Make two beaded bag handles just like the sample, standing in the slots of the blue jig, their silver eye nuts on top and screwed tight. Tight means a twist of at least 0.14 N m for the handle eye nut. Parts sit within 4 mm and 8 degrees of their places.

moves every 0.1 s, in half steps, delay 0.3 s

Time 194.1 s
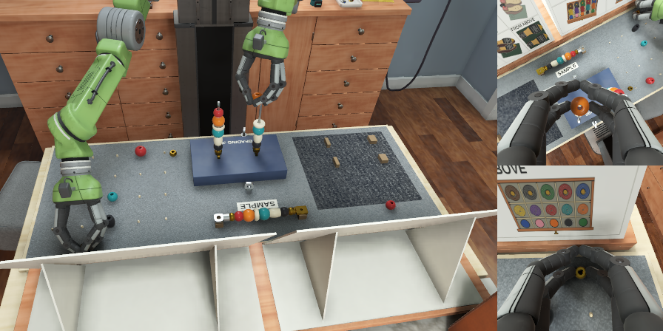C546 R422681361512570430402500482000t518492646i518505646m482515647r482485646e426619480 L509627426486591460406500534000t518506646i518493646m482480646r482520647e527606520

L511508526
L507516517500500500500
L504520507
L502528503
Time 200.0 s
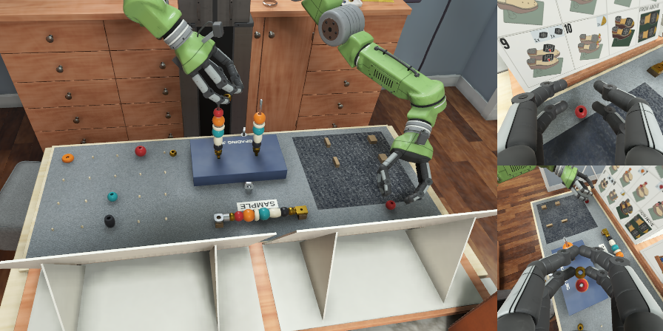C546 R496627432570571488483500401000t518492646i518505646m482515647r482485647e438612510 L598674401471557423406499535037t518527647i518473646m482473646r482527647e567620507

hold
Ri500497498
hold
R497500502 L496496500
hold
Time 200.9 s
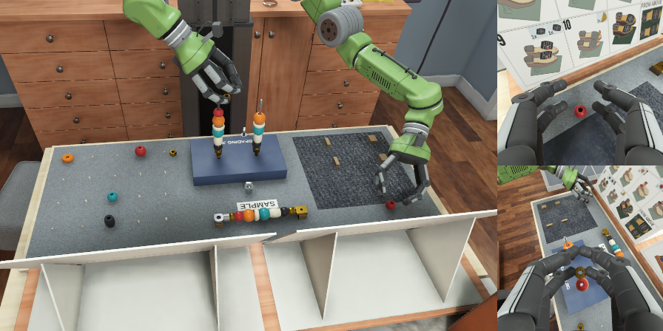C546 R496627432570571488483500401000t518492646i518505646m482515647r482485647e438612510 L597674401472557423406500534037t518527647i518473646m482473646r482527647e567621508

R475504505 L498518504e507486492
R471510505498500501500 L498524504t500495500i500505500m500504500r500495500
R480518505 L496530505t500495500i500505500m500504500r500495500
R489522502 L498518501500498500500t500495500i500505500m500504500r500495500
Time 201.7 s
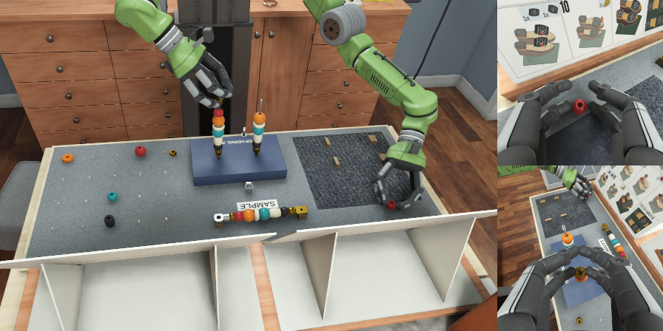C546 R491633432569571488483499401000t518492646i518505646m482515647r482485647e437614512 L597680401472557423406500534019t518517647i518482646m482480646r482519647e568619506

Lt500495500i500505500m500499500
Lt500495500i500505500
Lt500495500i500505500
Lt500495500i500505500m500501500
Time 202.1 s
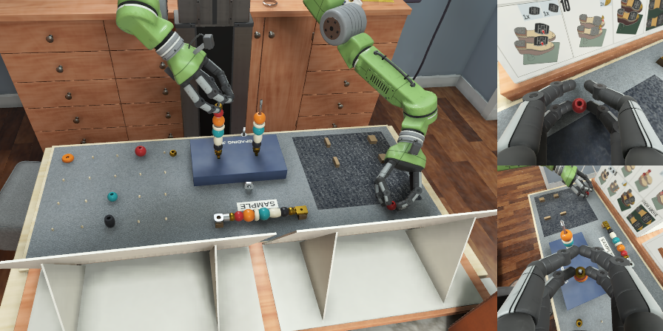C546 R491634432569571488483499401000t518492646i518505646m482515647r482485647e437616512 L597680401472557423406500534008t518511647i518487647m482480647r482517647e568618506

Ri500497498 Lt500496500i500505500
Lt500499499i500502499m500503499r500496499
Lt500496497i500507496m500508497r500491497
Ri500497499 Lt500498498i500504497m500506498r500494498
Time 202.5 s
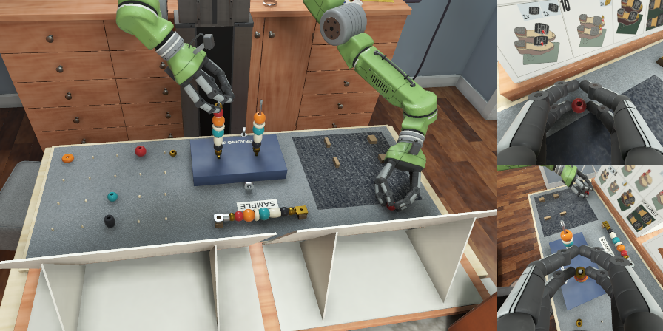C546 R491634432569571488483499401000t518492646i518505646m482515647r482485647e437616512 L597680401472557423406500534000t518506647i518492647m482480647r482517647e568618506

Ri500496499
hold
hold
hold
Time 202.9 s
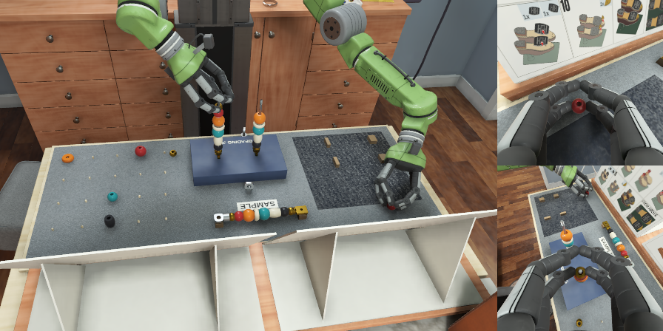C546 R491634432569571488483499401000t518492646i518505646m482515647r482485647e437616512 L597680401472557423406500534000t518506646i518493646m482481646r482516647e568618506

hold
L498498504
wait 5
Ri500497498
hold
hold
Ri500497499
L497494502
Rt500499500i500501500m500497499r500502499 L497472502
Rt500492500i500509500m500502499r500497499 L493448504500502500500e490502510
Rt500487501i500515501m500506500r500494500 L470436513500510500500e482508517
Rt500488501i500515501m500507500r500494500 L444434523500520500500
L425434530500526500500
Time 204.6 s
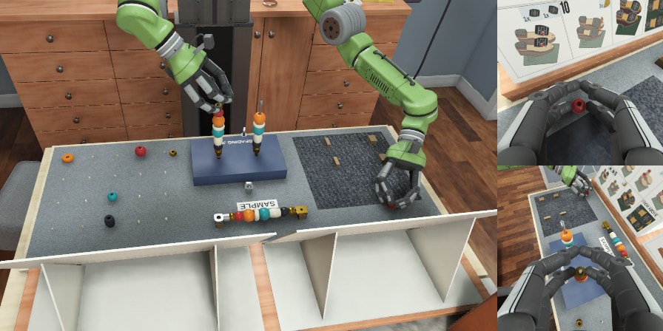C546 R491634432569571488483499401000t518491646i518506646m482515647r482485647e437616512 L597677401472557423406500534000t518506646i518493646m482481646r482516647e567619508

R495498503 L417438532498528501500
R480490505m500501500 L412442532499530503500
R458484508 L411442533501532502500
R443502513500496496500 L411440533500532500500
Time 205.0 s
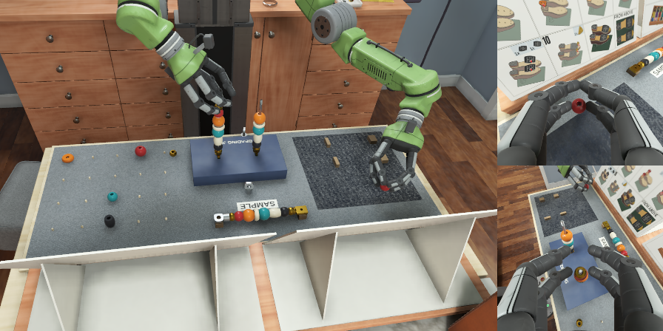C546 R491634432569571488483499401026t518479647i518521647m482522647r482479646e437615512 L585663406462558427411500546000t518506646i518493646m482481646r482516647e560621513

R437528516498494489500 L411442533498532501500
R436552517498492485500 L411442533499534503500
R440566516499490482500 L412442532501534502500
R445576516499488482500 L412440532501532502500
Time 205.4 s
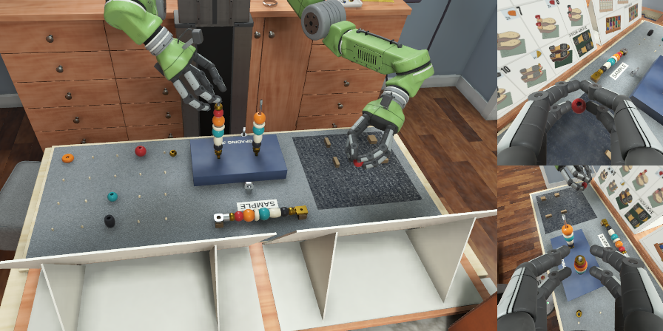C546 R482634434571569488485499401028t518478647i518522647m482522647r482478646e434616515 L567651413448558437423501564000t518506646i518493646m482481646r482516647e554620517

R444578514499488482500 L412442532501532502500
R445576516499488482500 L412442532501532502500
R448576514499490482500 L411442533499532503500
R456578512499492487500 L412446535499530503500
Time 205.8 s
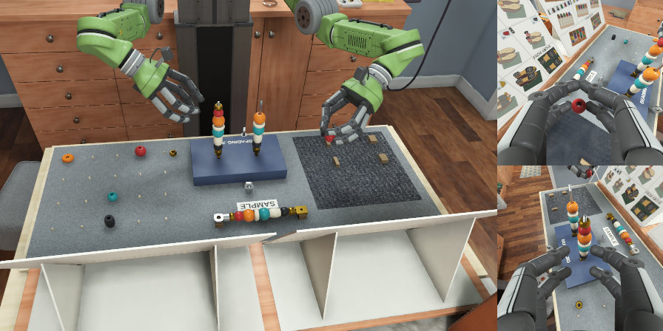C546 R470648437580559493492500400028t518478647i518522647m482522647r482478646e430621517 L548639421435557450439500579000t518506646i518493646m482481646r482516647e549617518

R465578511498494489500 L412454535501528502500
R477572509499496494500 L412470535501522502500
R491560505e495508491 L415484533501516502500e472508512
R499536503501500502500 L423498531
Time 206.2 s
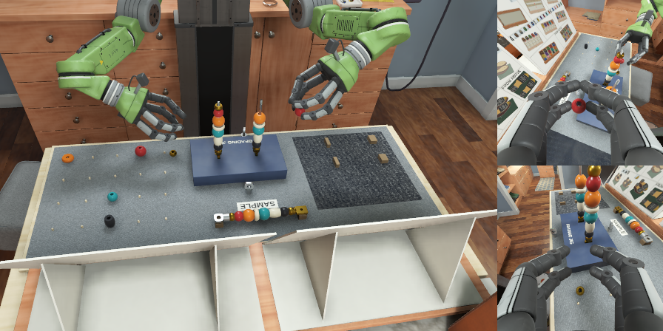C546 R460665440587549499499500400028t518478647i518522647m482522647r482478646e427625513 L529628428426557464456501590000t518506646i518493646m482481646r482516647e545613518

R501512502 L435506528
R501500502 L460506519
hold
hold
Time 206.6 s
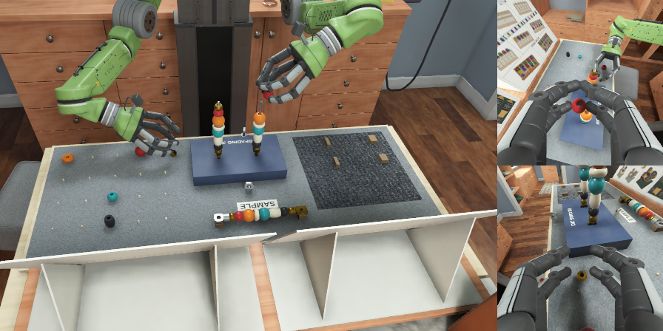C546 R458675440589546501501500400028t518478647i518522647m482522647r482478646e426626511 L512625434423557471465500594000t518506646i518493646m482481646r482516647e539616523

L503500501500502500500
L501500502
hold
hold
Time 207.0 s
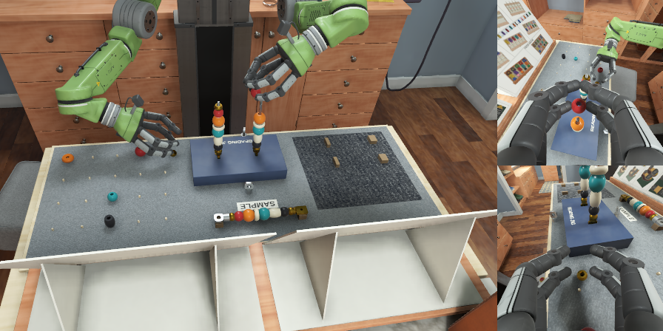C546 R458675441588547500501500400028t518478647i518522647m482522647r482478646e426626511 L509626436423557471465500594000t518506646i518493646m482481646r482516647e538616524

hold
hold
R501498502 L502500503
hold
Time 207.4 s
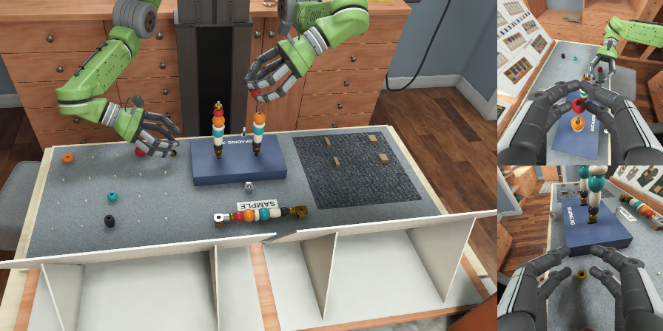C546 R458675440588547500500500400028t518478647i518522647m482522647r482478646e426626511 L508626436423557472466500594000t518506646i518493646m482481646r482516647e538616524

hold
hold
hold
hold
hold
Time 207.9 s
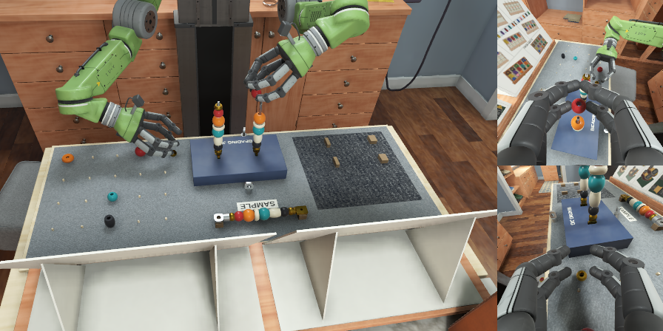C546 R458675440588547500500500400028t518478647i518522647m482522647r482478646e426626511 L509626436423557472466500594000t518506646i518493646m482481646r482516647e538616524

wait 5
R503510501t500506500i500495500m500495500r500504500 L513506506
R506520499r500505500 L521512509
R506526499t500506500i500494500m500495500 L518518508
R503526501t500506500i500494500m500495500r500505500 L509520504
R501516502t500506500i500494500m500495500r500505500 L502526503
R499506503t500506500i500494500m500495500r500505500 L499530503
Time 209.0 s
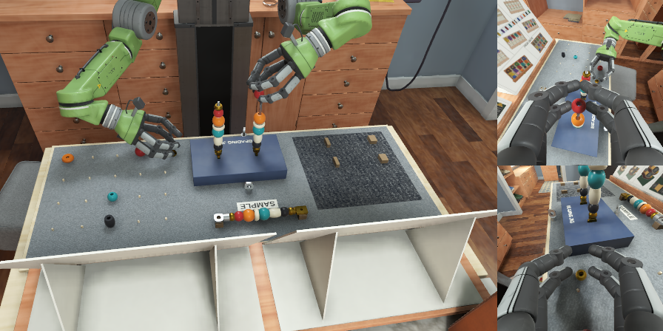C546 R459678440588547501501500400019t518483647i518518647m482518647r482482646e426628510 L511628437423557472466500594000t518506646i518493646m482481646r482516647e539617525

R500504504t500506500i500494500m500499500r500500499 L499540503
Rt500506499i500494499r500500499 L501542502
Ri500494499m500499499 L501530502
Rt500502499i500498499m500496499r500503499
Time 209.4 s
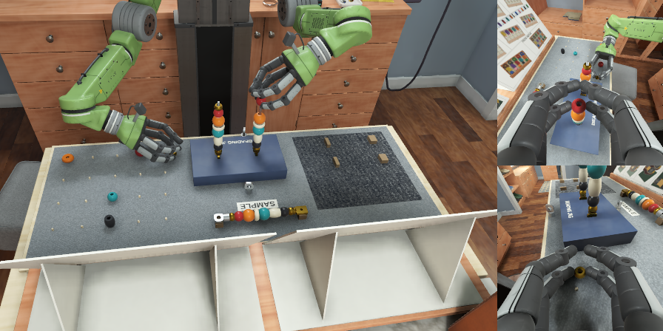C546 R459681440588547500500500400005t518490647i518512647m482516647r482484647e426628510 L512634437423557472466500594000t518506646i518493646m482481646r482516647e538619526

Rt500504498i500494497m500492497r500508498e502516508
Rt500503498i500495497r500507498
Ri500496498m500493498
Rr500505499
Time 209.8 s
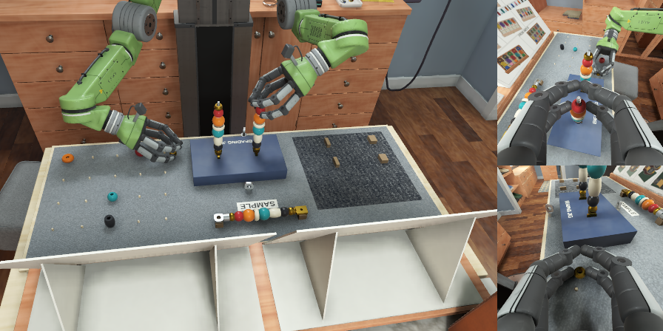C546 R459681440588547500500500400000t518494647i518508647m482515647r482483646e426629510 L512639437423557472466500594000t518506646i518493646m482481646r482516647e538621526

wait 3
L500500500
hold
L500500500
hold
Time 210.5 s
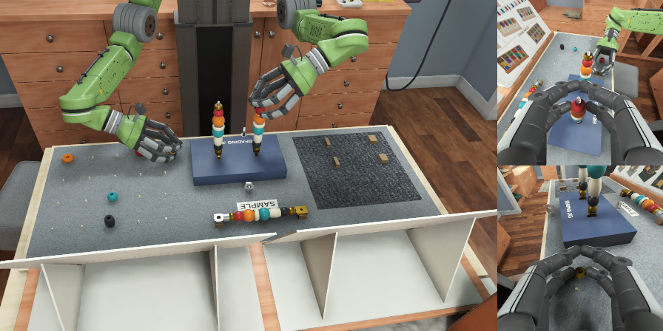C546 R459681440588547500500499400000t518495646i518507646m482515647r482484646e426629510 L512639437423557472466500594000t518506646i518493646m482481646r482516647e538621526

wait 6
R500478504t500502499i500497499e503500510
R502452503e505496513 Lt500501500i500500499m500503499r500497499
R507426500500500504500e508484514 Lt500510501i500492501m500499500r500503500
R515412498500500507500 Lt500516501i500485501m500496500r500507500e500504500
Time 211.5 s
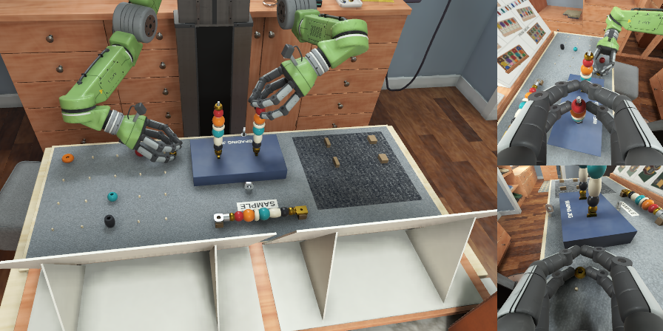C546 R459679440588547500500500400000t518494646i518507646m482514647r482484647e426629511 L512639437423557472466500594000t518506646i518493646m482481646r482516647e538621526

R521404497499500510500 Lt500515500i500485501m500495500r500508500
R526400497500500512500 Lt500509500
R529398495500500512500 Lr500503500
R531400494502498511500t500503499 L502496503
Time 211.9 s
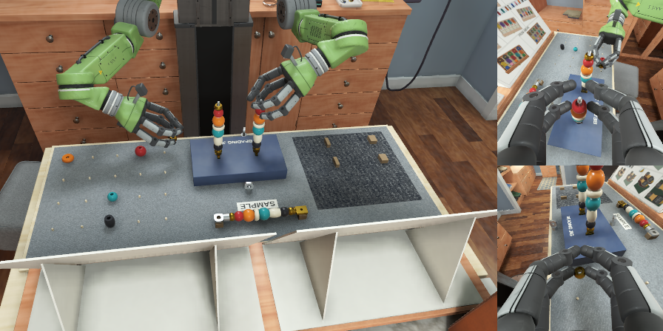C546 R462662439585552499500499400000t518494646i518507646m482514647r482484647e428625514 L512640437423557472466500594023t518520647i518481647m482478646r482521647e538621526

R539404496501498506500 L514482508
R552410498500498504500 L529470511
R566422499500500500500i500496498 L547472505502496492500
R577436501499500494500 L561482497505494485500
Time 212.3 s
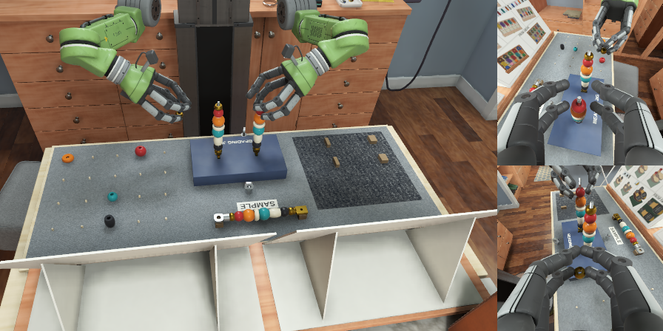C546 R468641438581559500500500400000t518495646i518508646m482514647r482484647e430617513 L513638437423557472466500594031t518523647i518477647m482476646r482524647e539620526

R587454503500500488500t500502499i500497499 L567500484509492476500
R594468503501500486500i500497499 L567516472512490470500
R594480503500500484500 L567524468514490469500
R594486503498500485500 L567524468514488469500
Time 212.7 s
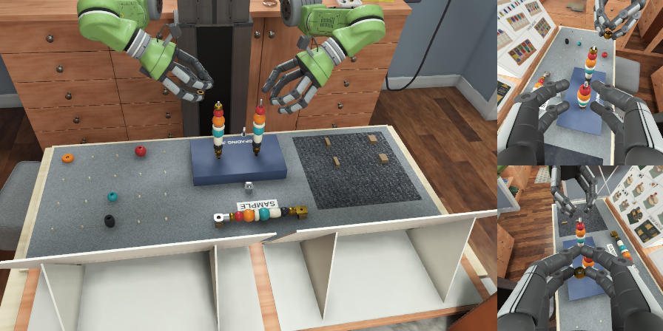C546 R485627438582557500500500400000t518495646i518508646m482514647r482484647e433614511 L526635436430566471462500592031t518523647i518477647m482476646r482524647e542616523

R592494502498500489500 L568524470514488469500
R584502502499500491500 L565524472514488469500
R573510502i500496498 L557520474512490472500
R558514501 L544514479509492479500
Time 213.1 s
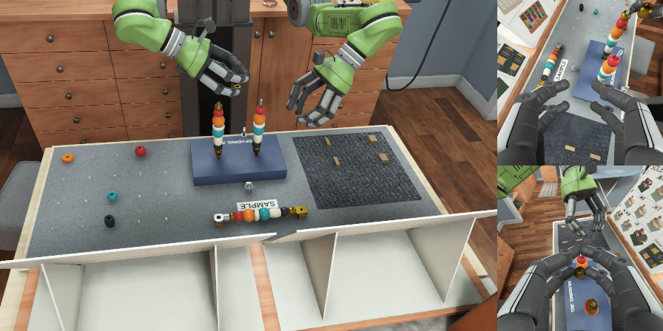C546 R505624438587549501501500400000t518495646i518508646m482514647r482484647e438616510 L541641429448582475455499589031t518523647i518477647m482476646r482524647e545612514

R534508499 L522508490506496487500
R510504501i500496499 L504502500501498495500
hold
hold
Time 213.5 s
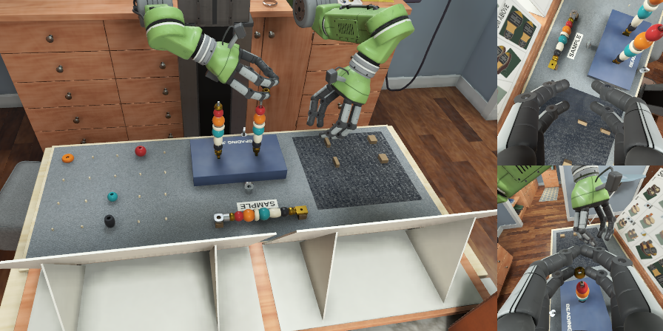C546 R518626437588547501501500400000t518494646i518507646m482514647r482484647e441617508 L551645424462590479450499587031t518523647i518477647m482476646r482524647e547609507

hold
Ri500497498
R497500499
R497500499 L498502501
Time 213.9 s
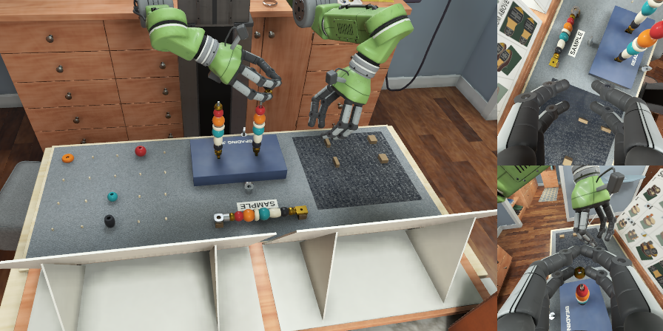C546 R518626438588547500501500400000t518494646i518507646m482514647r482484647e441617509 L551645425463590478450500586031t518523647i518477647m482476646r482524647e547609508

Ri500497499 L498500501
hold
hold
Ri500496499
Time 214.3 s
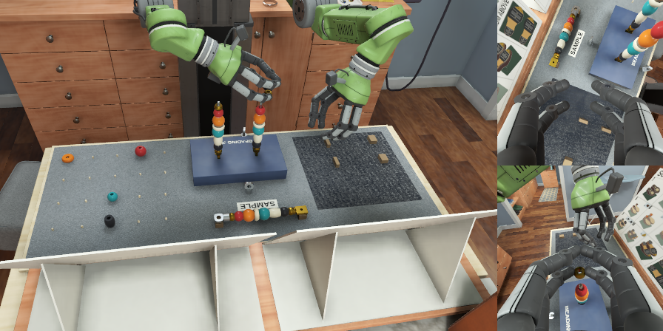C546 R518626437588547500500500400000t518495646i518508646m482514647r482484647e441617508 L551645424463590479450500586031t518523647i518477647m482476646r482524647e547609508

R491502501
R479508500500502500500
R478514501
R487516501
R494522501
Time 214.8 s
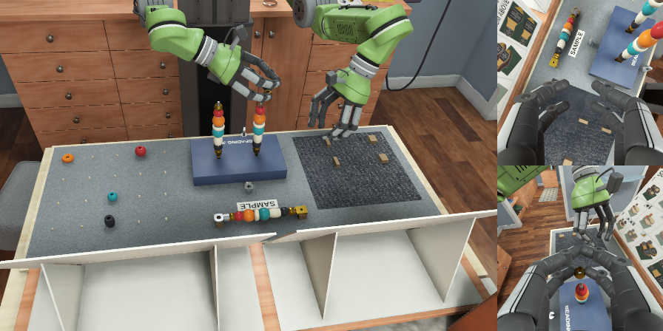C546 R517627437588547500500500400000t518494646i518507646m482514647r482484647e440617509 L551645424463590478450500586031t518523647i518477647m482476646r482524647e547609507

R498530501
R499526503
hold
hold
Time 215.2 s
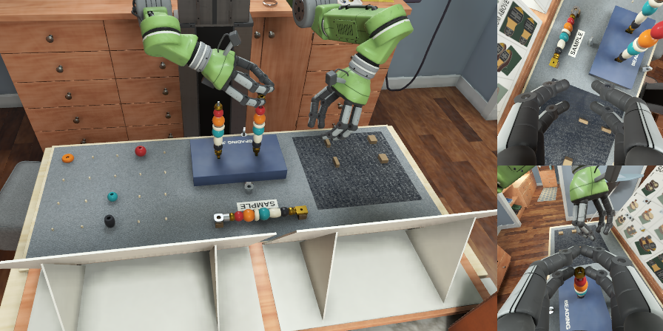C546 R514631437588547500500500400000t518494646i518507646m482514647r482484647e440619510 L551645424463590478450500586031t518523647i518477647m482476646r482524647e547609507

hold
hold
hold
R499498503
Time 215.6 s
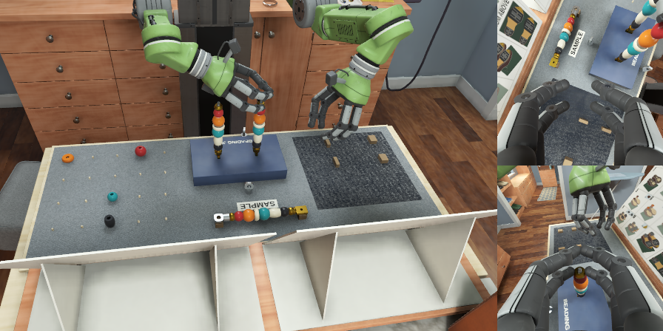C546 R515634437588547500500500400000t518494646i518507646m482514647r482484647e440619510 L551645424463590478450500586031t518523647i518477647m482476646r482524647e547609507

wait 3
Rt500499500i500499499m500497499r500504499
Rt500491500i500507500m500502499r500499499
R499498503t500485501i500513501m500507500r500495500
Rt500486501i500514501m500507500r500494500
Rt500492500m500506500
Rm500503500r500498500
hold
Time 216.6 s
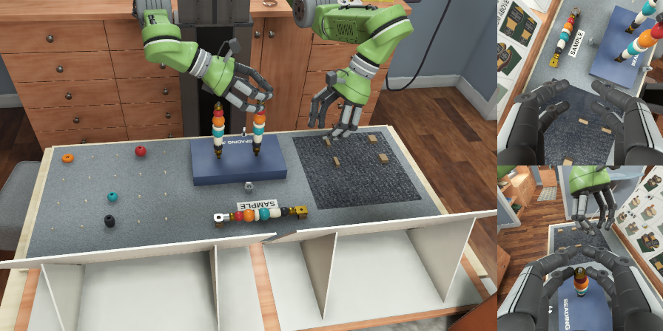C546 R515634437588547500500500400016t518483647i518515646m482518646r482481646e440619510 L551645424463590478450500586031t518523647i518477647m482476646r482524647e547609507

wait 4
R497498502
R479490503500498500500
R457482506499496503500
R453496523497478515500
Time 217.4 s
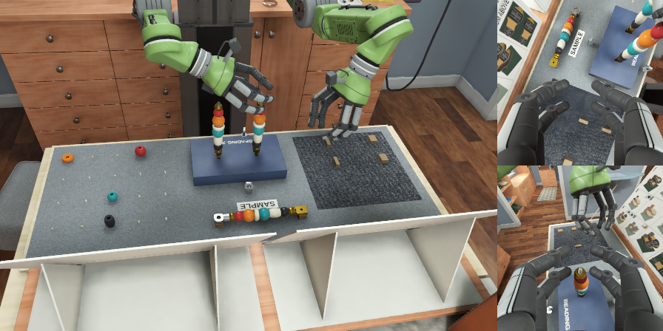C546 R515634437588547500500500400027t518479646i518522647m482522646r482478647e440619510 L551645424463590478450500586031t518523647i518477647m482476646r482524647e547609507

R461518544496456530500
R471534554494442538500
R479540556489438541500
R488542555484438540500
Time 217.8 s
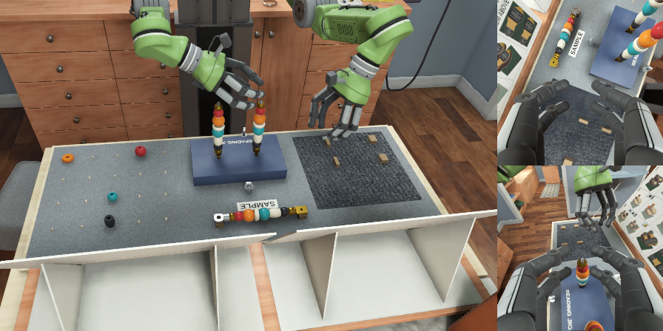C546 R507633440584554508511499401027t518478646i518522647m482522646r482478647e439616508 L551645424463590478450500586031t518523647i518477647m482476646r482524647e547609507

R493542552479438540500
R499540549475438537500
R505538544472438532500 L498498504
R508536537468440528500e535494512 Le501502497
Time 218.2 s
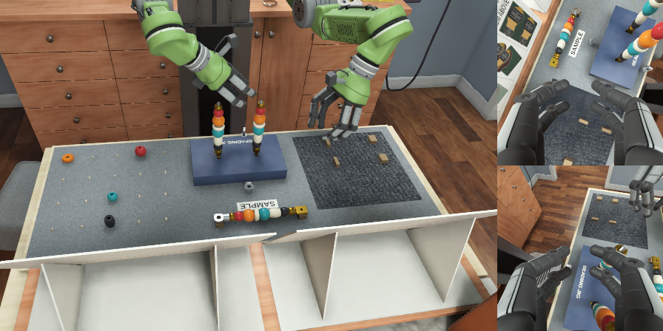C546 R502642452556576533552499415027t518478646i518522647m482522646r482478647e444610504 L551645424463590479450500586031t518523647i518477647m482476646r482524647e547609507

R512536532464442526500e531504521
R514538529462442522500e524516530
R514540529462442518500
R512548525460446511500
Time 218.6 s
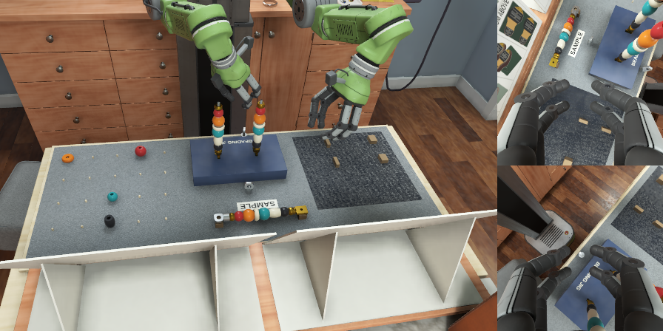C546 R502651460521593531584499446027t518478646i518522647m482522646r482478647e451609507 L551645424463590479450500586031t518523647i518477647m482476646r482524647e547610507

R509560523463450508500e491560544 Le501496497
R505566516474466503500
R500566507
R498544501497496499500
